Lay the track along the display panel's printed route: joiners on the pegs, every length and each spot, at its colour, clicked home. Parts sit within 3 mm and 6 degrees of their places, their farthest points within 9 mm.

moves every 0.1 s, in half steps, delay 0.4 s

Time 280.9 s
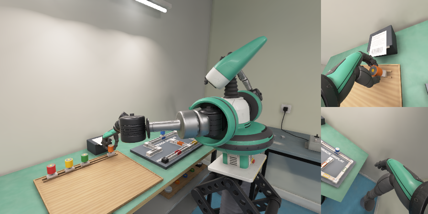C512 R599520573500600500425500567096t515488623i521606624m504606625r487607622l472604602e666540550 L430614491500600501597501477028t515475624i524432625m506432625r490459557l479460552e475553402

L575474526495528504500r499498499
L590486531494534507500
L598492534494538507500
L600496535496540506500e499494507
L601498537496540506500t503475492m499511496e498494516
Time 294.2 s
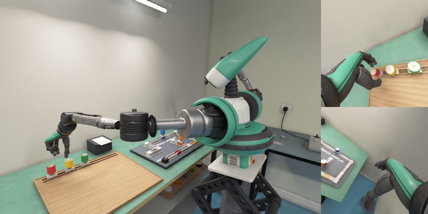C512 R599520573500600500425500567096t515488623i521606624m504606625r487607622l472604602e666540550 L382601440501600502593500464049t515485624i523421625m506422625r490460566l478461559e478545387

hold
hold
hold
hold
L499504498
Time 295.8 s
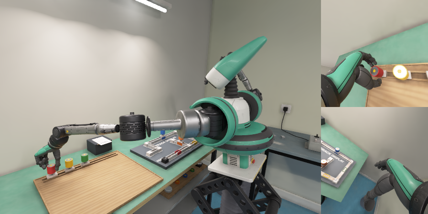C512 R599520573500600500425500567096t515488623i521606624m504606625r487607622l472604602e666540550 L374614436500600502597501474049t515485624i523421625m506422625r490460566l478461559e475551399

Lt500492500i500508500m500509500
Lt500488500i500512500m500512500
Lt500499500i500502500m500501499
Lt501491498i500503499m500504498r500500499l501499499
Lt502479494i499508498m500510496r500500497l501499498
Lt504467488i498516496m499517494l501500497
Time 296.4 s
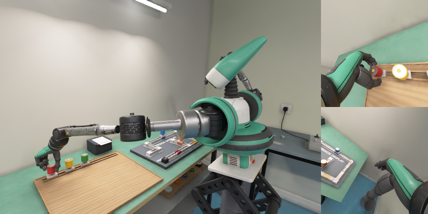C512 R599520573500600500425500567096t515488623i521606624m504606625r487607622l472604602e666540550 L374616436500600501597501474043t515482624i523424625m506425626r490460566l478461559e475552399

Lt503469489i498516496r500500497l501500497
Li498516495m499516494r500500497
Lt503469488r500500497l500500498
Lr500500497l500500498
Li499516496l500500498
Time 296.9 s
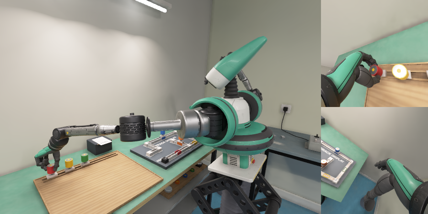C512 R599520573500600500425500567096t515488623i521606624m504606625r487607622l472604602e666540550 L374616436500600501597501474028t515473623i523431625m506431624r490460563l479461557e475552399

Lr500499497l500499498
Lt502470489l500499498
L500498500t502472490i498515496m501514495
L500494500t502474491i498514496r500499499l500499499
L502486499t502476492i498513497m500513496
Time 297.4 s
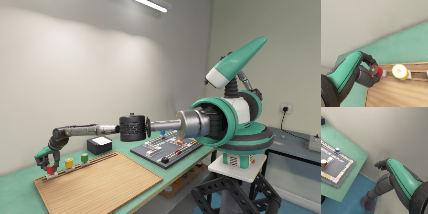C512 R599520573500600500425500567096t515488623i521606624m504606625r487607622l472604602e666540550 L374616436500600501597501474027t515473623i524431625m505432624r490460559l479461553e475552399

L502474499t502477493i498512497m500512496r499499499l500499499
L502464499500502500500t502478493i498511497r499499499
L503454501t502479494i498510497m500511496
L511448504500506500500t502480494m499510496r500499499
L526442509498514501500
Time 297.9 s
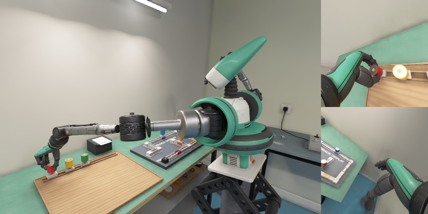C512 R599520573500600500425500567096t515488623i521606624m504606625r487607622l472604602e666540550 L374614436500600501597501474027t515473624i524431625m506432625r490459557l478459551e475551399

L544444516498526501500t502478493m500511496
L563448525497536503500t502475492i498512497m500512496r500499500
L581458530497546503500t503473490i498513496m500513495
L595468537497554503500
L603480542497560503500
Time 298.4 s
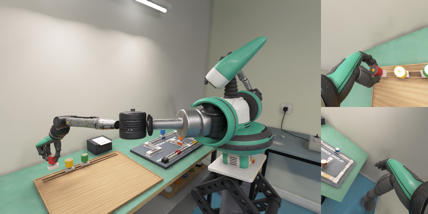C512 R599520573500600500425500567096t515488623i521606624m504606625r487607622l472604602e666540550 L377602437499600500594501467027t515474624i524431625m505432625r490457556l478458551e476546393

L608490543498564505500
L610496542500566504500i498514496m500514495
L610498542500564504500t502474491
L610500542500564504500m500513495
L610500544502564506500t502475491i499513496
